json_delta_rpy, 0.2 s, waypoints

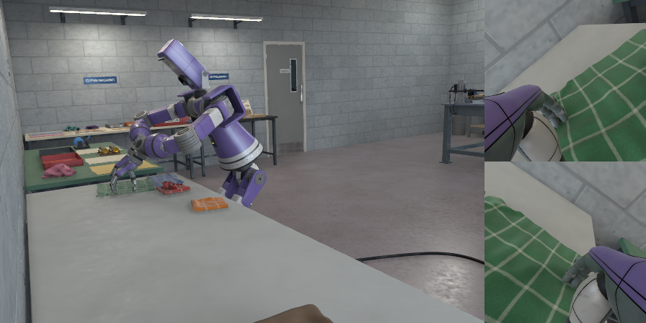R 494 -145 815, 1 0 -100, 98 -18 1, 69, tips 15 5 124, 21 89 125, 4 89 125, -13 89 122. L 533 56 815, 1 0 -100, -99 17 -1, 68, tips 15 -6 125, 21 -88 126, 4 -88 126, -13 -89 122. Base. Camera 905 1916 1257, -47 -86 -18, -87 48 -5

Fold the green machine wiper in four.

{"right": {"position": {"x": -0.2, "y": 0.0, "z": -3.8}, "rotation": {"roll": 0.0, "pitch": 0.1, "yaw": 0.0}, "thumb": {"thumb_x": -0.1, "thumb_y": -0.3, "thumb_z": 0.0}, "index": {"index_x": 0.1, "index_y": 0.5, "index_z": 0.0}, "middle": {"middle_x": 0.0, "middle_y": 0.3, "middle_z": 0.2}, "ring": {"ring_x": -0.1, "ring_y": 0.6, "ring_z": 0.0}}, "left": {"position": {"x": 0.0, "y": 0.0, "z": -4.4}, "grip": 0.71, "thumb": {"thumb_x": 0.0, "thumb_y": -0.2, "thumb_z": 0.0}, "index": {"index_x": 0.0, "index_y": -0.2, "index_z": 0.0}, "middle": {"middle_x": 0.0, "middle_y": 0.0, "middle_z": 0.1}, "ring": {"ring_x": 0.1, "ring_y": 0.6, "ring_z": 0.0}}}
